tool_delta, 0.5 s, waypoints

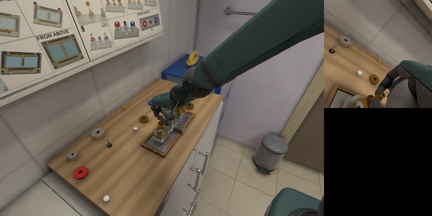R -9 391 438, -4 100 5, -63 -6 77, 2, tips 18 34 106, 19 56 108, 6 45 63. Base. Camera 553, -1 61 80, 100 2 0

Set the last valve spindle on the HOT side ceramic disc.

R500503518500500500498t500503498i501496498m500499502 B500500500
